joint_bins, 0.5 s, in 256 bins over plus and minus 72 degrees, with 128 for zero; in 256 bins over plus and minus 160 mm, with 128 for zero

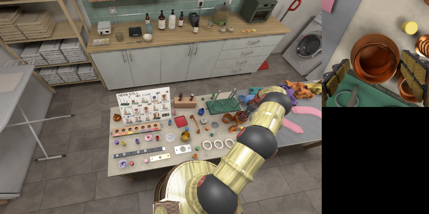R joints 44 66 18 49 0 47 -86, 583 -535 887, -1 0 -100, -67 74 1, 97. Torso joints 417. Base. Camera 50 181 1895, 53 -2 -85, -3 -100 0

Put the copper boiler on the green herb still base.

128 128 128 128 128 129 128 131 128 128 128 128
